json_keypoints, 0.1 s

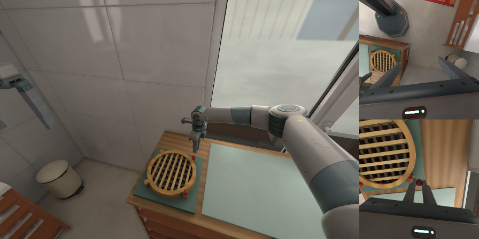R 679 -143 114, 0 0 -100, 82 -57 0, 21. L 475 426 499, 0 0 -100, 0 100 0, 128. Base. Camera 143 -5 739, 80 -6 -59, -7 -100 0
{"right": {"points": [679.2, -143.1, 233.7, 661.8, -131.7, 113.7, 695.4, -155.1, 113.6]}, "left": {"points": [474.8, 425.9, 619.2, 474.5, 500.0, 499.3, 474.6, 352.0, 499.2]}, "base": [0.0, 0.0, 0.000]}

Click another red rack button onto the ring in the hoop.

{"right": {"points": [689.7, -70.4, 238.7, 681.5, -64.6, 118.7, 697.9, -76.0, 118.7]}, "left": {"points": [474.6, 426.0, 619.1, 474.5, 500.1, 499.2, 474.6, 352.1, 499.1]}, "base": [-0.2, -0.2, 0.000]}
